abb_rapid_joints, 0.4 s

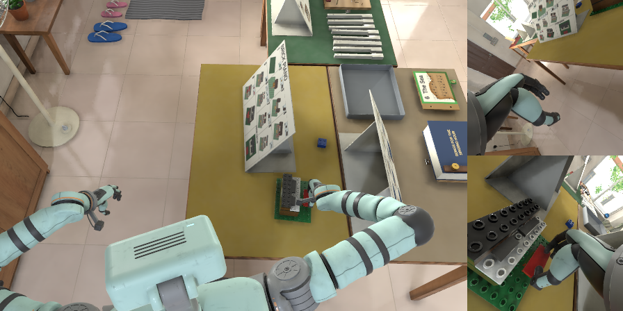R joints 62 100 -96 117 40 -35 104, 411 -439 820, -3 10 -99, 95 -31 -6, 19, tips 13 14 91, 15 54 92, 6 37 63. L joints 55 79 -47 128 86 -66 50, 447 201 959, 0 0 -100, -82 57 0, 39, tips 12 -13 104, 18 -65 105, 3 -65 105. Torso joints 236. Base. Camera -76 -69 2014, 50 -10 -86, -20 -98 0
T_ROB_R: MoveAbsJ [62.3,99.5,-96.0,116.8,39.8,-35.3,104.0], vmax, fine, tool0;
T_ROB_R: g_MoveTo 19.2;
T_ROB_R: Set_thumb [13.2,13.8,90.7];
T_ROB_R: Set_index [15.0,54.1,91.5];
T_ROB_R: Set_middle [5.5,37.0,62.8];
T_ROB_L: MoveAbsJ [55.2,79.0,-47.4,128.4,85.8,-66.5,49.9], vmax, fine, tool0;
T_ROB_L: g_MoveTo 38.7;
T_ROB_L: Set_thumb [12.4,-13.5,104.1];
T_ROB_L: Set_index [17.8,-64.6,105.0];
T_ROB_L: Set_middle [3.2,-64.9,105.1];
Set_torso [236.3];
Set_base [0.0,0.0,0.0];

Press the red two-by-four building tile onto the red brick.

T_ROB_R: MoveAbsJ [61.7,99.0,-95.9,116.3,38.9,-35.1,104.7], vmax, fine, tool0;
T_ROB_R: g_MoveTo 16.5;
T_ROB_R: Set_thumb [13.3,12.8,90.7];
T_ROB_R: Set_index [15.9,46.2,91.6];
T_ROB_R: Set_middle [5.5,37.1,62.9];
T_ROB_L: g_MoveTo 39.2;
T_ROB_L: Set_thumb [12.6,-13.2,104.1];
T_ROB_L: Set_index [17.8,-65.1,105.0];
T_ROB_L: Set_middle [3.2,-65.7,105.4];
Set_base [0.0,-0.1,0.0];
